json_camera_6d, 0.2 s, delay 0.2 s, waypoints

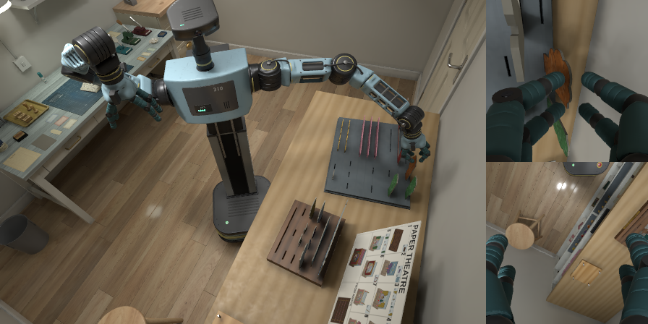R -310 -131 823, 13 60 79, 99 -15 -5, 112, tips 19 -66 131, 19 66 131, -19 66 131, -19 -66 131. L 708 -23 1172, 46 62 64, 83 -5 -55, 15, tips 19 21 131, 19 -10 131, -19 -10 131, -19 21 131. Base. Camera 1162, -13 -60 -79
{"right": {"position": [-0.310, -0.131, 0.823], "rotation": [-0.083, -0.789, 0.609, 0.988, -0.145, -0.053], "gripper": 0.112, "thumb": [0.019, -0.066, 0.131], "index": [0.019, 0.066, 0.131], "middle": [-0.019, 0.066, 0.131], "ring": [-0.019, -0.066, 0.131]}, "left": {"position": [0.708, -0.023, 1.172], "rotation": [0.313, -0.781, 0.540, 0.833, -0.047, -0.552], "gripper": 0.015, "thumb": [0.019, 0.021, 0.131], "index": [0.019, -0.010, 0.131], "middle": [-0.019, -0.010, 0.131], "ring": [-0.019, 0.021, 0.131]}, "base": [0.000, 0.000, 0.000]}

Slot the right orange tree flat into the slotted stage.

{"right": {"position": [-0.310, -0.131, 0.823], "rotation": [-0.083, -0.788, 0.609, 0.988, -0.146, -0.054], "gripper": 0.112, "thumb": [0.019, -0.066, 0.131], "index": [0.019, 0.066, 0.131], "middle": [-0.019, 0.066, 0.131], "ring": [-0.019, -0.066, 0.131]}, "left": {"position": [0.709, -0.020, 1.174], "rotation": [0.313, -0.781, 0.540, 0.833, -0.047, -0.552], "gripper": 0.015, "thumb": [0.019, 0.021, 0.131], "index": [0.019, -0.011, 0.132], "middle": [-0.019, -0.010, 0.131], "ring": [-0.019, 0.020, 0.131]}, "base": [0.000, 0.000, 0.000]}
